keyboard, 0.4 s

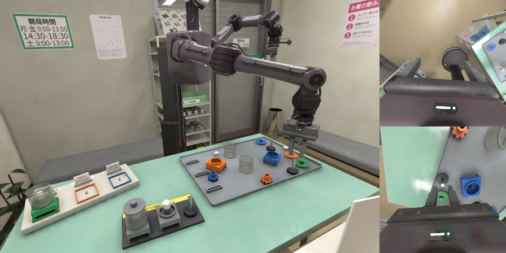R 396 363 626, 0 100 0, -73 0 69, 26. L 527 79 1244, -1 100 0, -37 0 -93, 110. Base. Camera 452, -2 35 94, 100 5 0

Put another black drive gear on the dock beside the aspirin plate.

R> a4 f5 s2 L> a4 r2 s2 B 0 0 -0.1
